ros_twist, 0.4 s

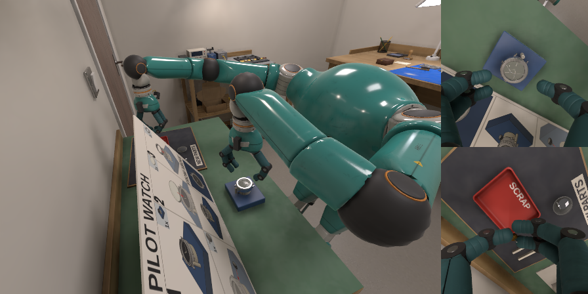R 642 -274 95, -1 0 -100, -83 56 1, 0, tips 0 -11 129, 12 5 130, -12 8 131. L 431 68 92, 0 1 -100, -52 85 0, 56, tips 0 37 135, 12 -36 136, -12 -36 136. Base. Camera 622 446 479, -26 -78 -57, -93 35 -5

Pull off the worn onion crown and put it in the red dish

right_twist: {linear: {x: 0.003, y: -0.002, z: 0.000}, angular: {x: 0.00, y: 0.00, z: 0.00}}
right_gripper: {position: 0.000}
right_thumb: {thumb_x: 0.000, thumb_y: 0.000, thumb_z: 0.000}
right_index: {index_x: 0.000, index_y: 0.000, index_z: 0.000}
right_middle: {middle_x: 0.000, middle_y: 0.000, middle_z: 0.000}
left_twist: {linear: {x: 0.000, y: 0.000, z: 0.000}, angular: {x: 0.00, y: 0.00, z: 0.00}}
left_gripper: {position: 0.056}
left_thumb: {thumb_x: 0.000, thumb_y: 0.000, thumb_z: 0.000}
left_index: {index_x: 0.000, index_y: 0.000, index_z: 0.000}
left_middle: {middle_x: 0.000, middle_y: 0.000, middle_z: 0.000}
cmd_vel: {linear: {x: 0.000, y: 0.000}, angular: {z: 0.000}}
